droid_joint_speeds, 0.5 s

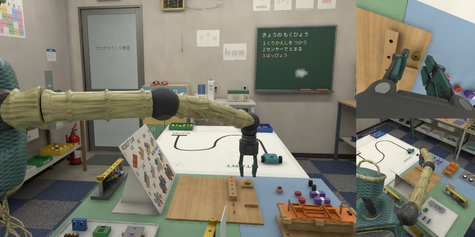R joints 93 30 55 37 -61 -73 -41, 1002 -473 811, 0 0 -100, 68 -73 0, 41. Torso joints 618. Base. Camera -93 -1298 1309, 63 76 -18, 77 -64 -1

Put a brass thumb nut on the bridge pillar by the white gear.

[-0.03, -0.02, 0.00, -0.04, 0.01, 0.01, -0.04, 0.64, 0.000, 0.000, 0.000, 0.000]
